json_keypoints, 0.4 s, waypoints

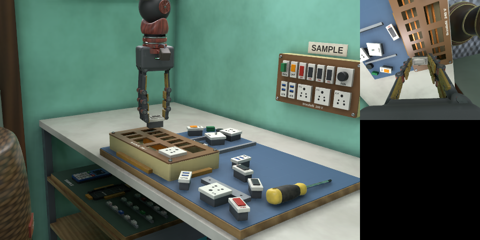R 506 262 117, 1 0 -100, -98 -18 -1, 47. Camera 304 -818 380, 24 94 -25, 97 -24 2
{"arm": {"points": [504.7, 261.6, 237.3, 538.5, 267.5, 117.7, 473.0, 255.9, 117.0]}}

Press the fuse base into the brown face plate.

{"arm": {"points": [492.1, 280.9, 237.5, 519.5, 292.8, 117.8, 466.2, 270.6, 117.3]}}
